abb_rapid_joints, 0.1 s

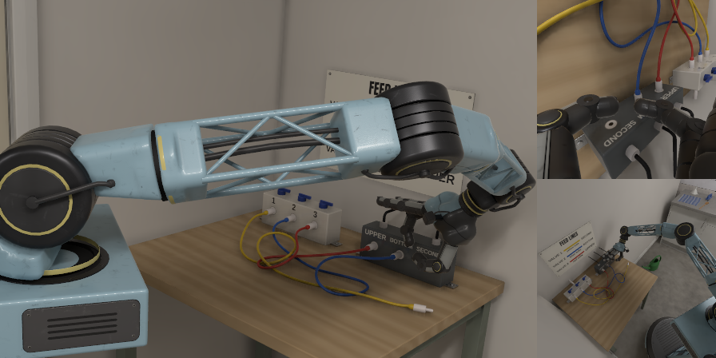R joints 15 78 58 62 -18 68 -83, 829 305 82, -31 58 -76, -12 76 63, 18, tips 0 -22 158, 30 123 158, 0 20 160, -30 124 157. Torso joints 593. Base. Camera 12 -928 629, 35 90 -27, 94 -34 6
MoveAbsJ [15.1,77.6,57.8,61.6,-18.1,68.4,-82.6], vmax, fine, tool0;
g_MoveTo 18.1;
Set_thumb [0.0,-21.6,157.9];
Set_index [30.3,123.4,158.2];
Set_middle [0.0,19.7,159.9];
Set_ring [-30.3,124.3,157.4];
Set_torso [592.9];
Set_base [0.0,0.0,0.0];

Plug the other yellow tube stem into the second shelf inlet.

MoveAbsJ [17.2,70.3,53.8,71.8,-21.9,61.6,-66.7], vmax, fine, tool0;
g_MoveTo 17.8;
Set_thumb [0.0,-21.3,158.0];
Set_index [30.3,125.0,157.4];
Set_middle [0.0,19.5,159.9];
Set_ring [-30.3,124.1,157.8];
Set_base [0.2,0.0,0.0];
